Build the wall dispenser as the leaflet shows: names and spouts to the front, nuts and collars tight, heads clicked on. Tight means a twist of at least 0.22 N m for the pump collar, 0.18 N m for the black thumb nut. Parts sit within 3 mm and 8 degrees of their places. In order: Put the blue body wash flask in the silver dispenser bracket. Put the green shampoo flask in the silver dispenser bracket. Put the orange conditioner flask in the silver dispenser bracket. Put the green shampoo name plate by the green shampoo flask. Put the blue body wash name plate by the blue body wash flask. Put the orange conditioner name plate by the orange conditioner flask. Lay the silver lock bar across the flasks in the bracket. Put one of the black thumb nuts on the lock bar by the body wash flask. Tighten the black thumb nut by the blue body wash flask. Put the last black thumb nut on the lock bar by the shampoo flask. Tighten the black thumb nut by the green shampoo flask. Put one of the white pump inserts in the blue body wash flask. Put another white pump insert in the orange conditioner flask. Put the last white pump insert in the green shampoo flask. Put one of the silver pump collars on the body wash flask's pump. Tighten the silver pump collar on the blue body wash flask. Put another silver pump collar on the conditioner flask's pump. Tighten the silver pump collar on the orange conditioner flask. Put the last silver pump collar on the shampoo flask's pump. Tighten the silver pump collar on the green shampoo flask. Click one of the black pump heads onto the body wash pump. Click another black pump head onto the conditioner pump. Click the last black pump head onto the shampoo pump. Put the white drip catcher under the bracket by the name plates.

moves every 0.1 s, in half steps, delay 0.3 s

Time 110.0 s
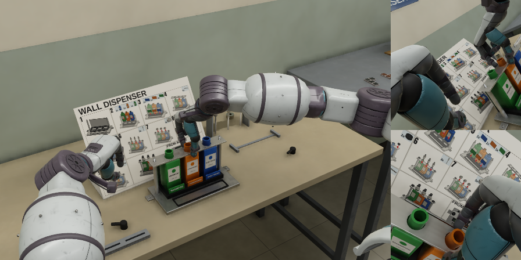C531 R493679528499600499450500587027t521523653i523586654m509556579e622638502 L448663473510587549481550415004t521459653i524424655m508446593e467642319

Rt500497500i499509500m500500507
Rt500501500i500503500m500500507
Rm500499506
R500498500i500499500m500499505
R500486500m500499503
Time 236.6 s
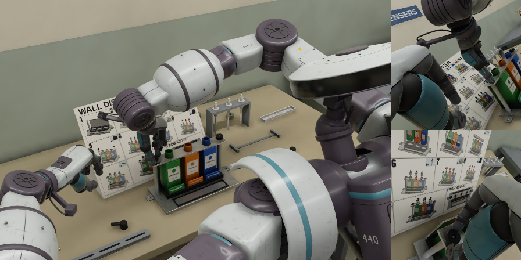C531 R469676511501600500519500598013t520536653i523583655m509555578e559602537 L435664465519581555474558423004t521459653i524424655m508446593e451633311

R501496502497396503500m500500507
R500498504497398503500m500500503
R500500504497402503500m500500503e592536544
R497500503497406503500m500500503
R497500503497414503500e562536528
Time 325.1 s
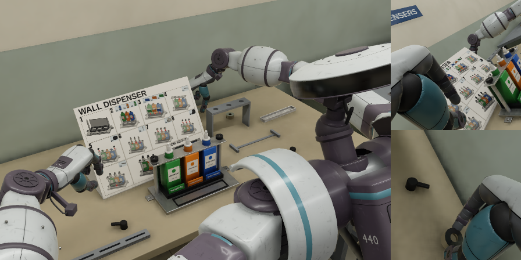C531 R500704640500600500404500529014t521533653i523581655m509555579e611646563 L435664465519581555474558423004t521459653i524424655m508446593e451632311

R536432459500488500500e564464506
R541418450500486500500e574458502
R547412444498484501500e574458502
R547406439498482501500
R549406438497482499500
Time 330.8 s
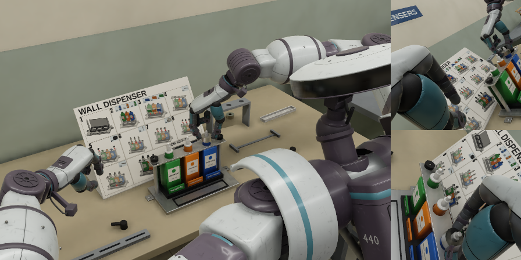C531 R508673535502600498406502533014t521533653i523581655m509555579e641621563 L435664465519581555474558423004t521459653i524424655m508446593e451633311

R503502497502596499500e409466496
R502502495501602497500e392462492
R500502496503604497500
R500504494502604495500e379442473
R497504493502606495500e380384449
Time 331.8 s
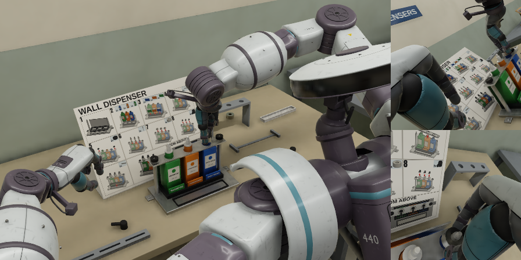C531 R509674534497600498549503587014t522534653i523582655m509555579e595590550 L435664465519581555474558423004t521459653i524424655m508446593e451632311

hold
R499502498
Rt502507499i501492499
R500504500500498500500t500501500i500499500
R503504501500494500500t500499500i500500499
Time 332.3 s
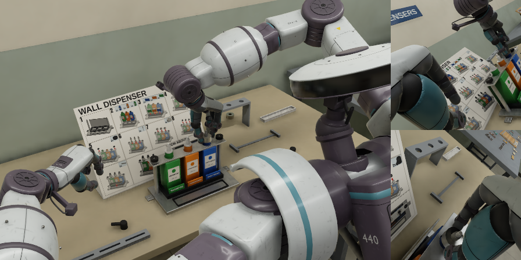C531 R509674534498600499574502567014t522534653i523582655m509555579e590588547 L435664465519581555474558423004t521459653i524424655m508446593e451633311

R503504501500492500500i500500499
R500502500500478500500t500499500i500501500
R500502500498442501500t500499500e537490507
R501500502498410501500t500497500i500503500
R503498501501398502500i500503500e585494521
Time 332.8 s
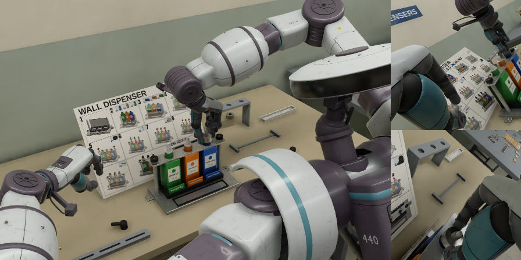C531 R509674534499600499571502571017t522532653i523584655m509555579e591588548 L435664465519581555474558423004t521459653i524424655m508446593e451633311

R503496501501396502500
R501498502501396502500i500501500m500499503e608512525
R499500503499396503500m500500507e616522524
R499498503497396503500i500499500m500498509
R499498503498400505500m500499509e614542519
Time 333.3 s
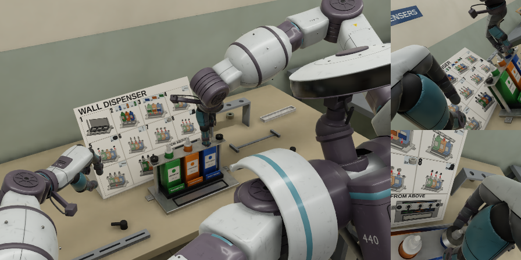C531 R509674534502600498493502600021t522530653i523588655m509555579e612588553 L435664465519581555474558423004t521459653i524424655m508446593e451633311

R499500503498408505500m500500507e596534511
R498498501497416503500m500500503e574522504
R496498501497424503500m500501502
R496498501497430503500e541530506
R499500503496434501500
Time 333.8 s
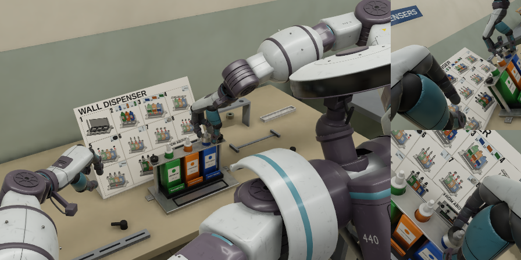C531 R508674534502600499417502556020t522530653i523587655m509554591e636595557 L435664465519581555474558423004t521459653i524424655m508446593e451633311

R498500501496434501500m500500501
R498498501496436501500e507570519
R498498501496436501500
R498500501496434501500
R496500500496430501500
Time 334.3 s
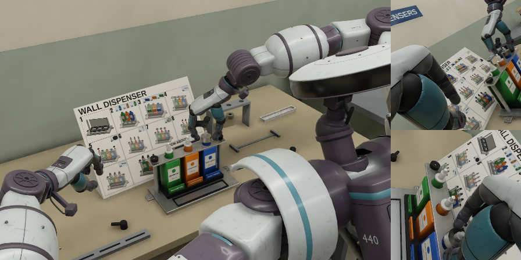C531 R508674534501600500400501495021t522530653i523587655m509554593e642606560 L435664465519581555474558423004t521459653i524424655m508446593e451633311

R496500500496426500500e452560514
R497498499496440500500
R497498499497470499500
hold
R500498500500498500500i499500500
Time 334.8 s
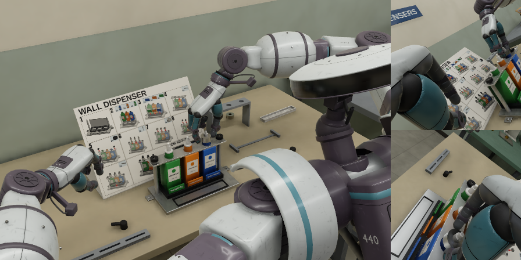C531 R507673534500600500422500437021t522529653i523587655m509554593e634622563 L435664465519581555474558423004t521459653i524424655m508446593e451632311

hold
hold
R498502501499504498500t500504500i501495500
R498502501499512498500t500505500i501494500
R500500500502538499500t499500500i501494500e526468494
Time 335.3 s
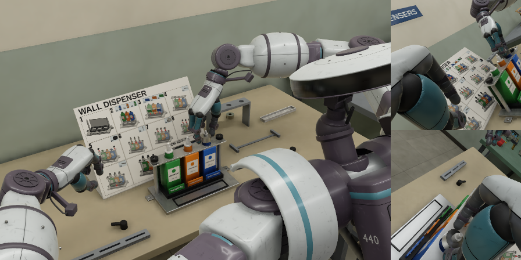C531 R507673534500600500427500431021t522529653i522587655m509554593e633623563 L435664465519581555474558423004t521459653i524424655m508446593e451632311

R502500499502562499500t500499500i501494500
R504498499503572501500t501502500i500498500e541434484
R504500499503570501500t501508499i500495499m500500499
R502500499503566501500t502513497i501492497m500499496e521428481
R503500501501564504500t502514497i502489497
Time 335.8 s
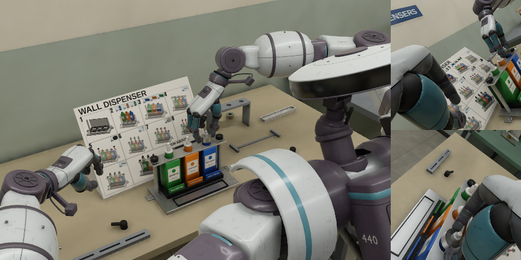C531 R507674534502600499409501458018t521529654i524580655m509554593e639614562 L435664465519581555474558423004t521459653i524424655m508446593e451633311

R503500501503564503500m500500496e503474492
R503498501503566501500i501488497m500500496e494520507
R501498502503568501500m500500496e482540513
R501498502503574501500m500500496
R502498499503582501500
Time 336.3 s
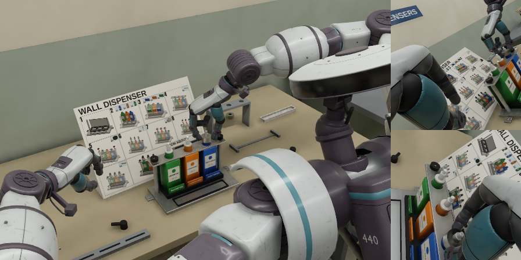C531 R508674534501600499402501518014t521532653i524580655m509554588e642605559 L435664465519581555474558423004t521459653i524424655m508446593e451632311

R501498497503590501500m500500496e421464494
R503498497504596499500
R503498497503602497500m500500497e385460486
R503498497503606497500m500501498
R500498496503606497500e377456470
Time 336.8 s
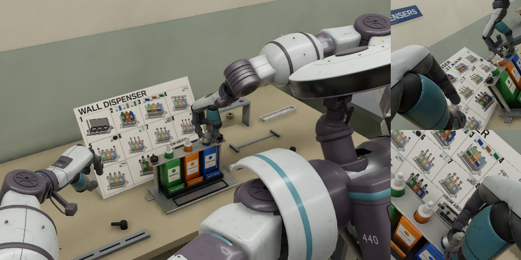C531 R508674534500600498440501580014t521533653i523581655m509554582e626603560 L435664465519581555474558423004t521459653i524424655m508446593e451632311

R500500494502604495500m500502498e383438457
R500500494502604495500e392430447
R499500496502604495500e403456453
R499500496502588495500e427476466
R499500496500548496500
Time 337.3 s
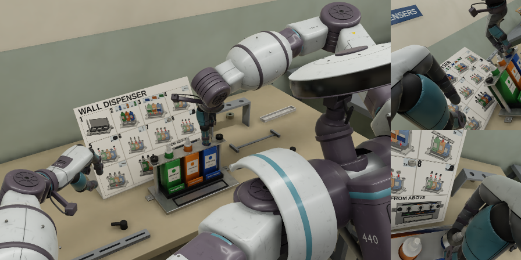C531 R509674534499600499532502595015t522533653i523581655m509556579e598590551 L435664465519582555474558423004t521459653i524424655m508446593e451633311

R499500498499516498500
hold
hold
R500500496499498498500t500507499i501492498
R500500496499494498500t500501500i500498500
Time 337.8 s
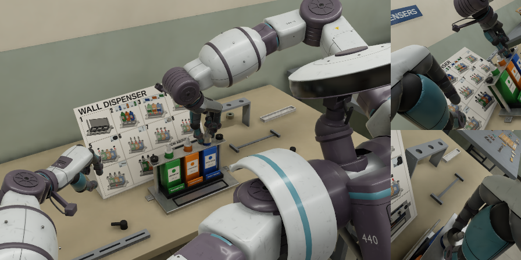C531 R508674534500600500574500567015t522533653i523581655m509556578e588588547 L435664465519581555474558423004t521459653i524424655m508446593e451633311

R500500496499492498500t500499500i500501500
R500500496500486500500
R501500497500452500500t500499500e527488505
R502498499500416500500t500498500i500500499
R503498501498400501500t500496500i500503500e582486518
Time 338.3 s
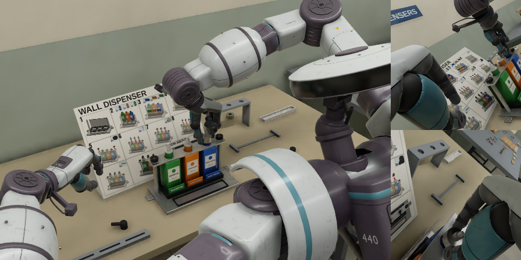C531 R509674534501600500571500570017t522533653i523584656m509556578e589587547 L435664465519581555474558423004t521459653i524424655m508446593e451633311

R503498501499396503500
R501498502499396503500t500499500i500502500e609510527
R499498503499396503500i500500499
R499498503496396501500e621534527
R499500503496396501500m500499506e620542523
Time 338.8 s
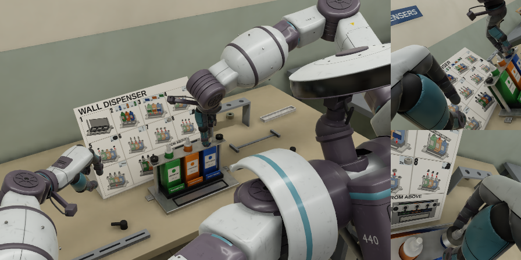C531 R509674534502600500489500599022t522529653i522588655m509556578e609586552 L435664465519581555474558423004t521459653i524424655m508446593e451633311

R499500503497404503500e604542516
R499500503497414503500m500498509e585530509
R499500503497422503500m500500507e563518502
R498500501496430501500m500500507
R498500501496434501500m500500503
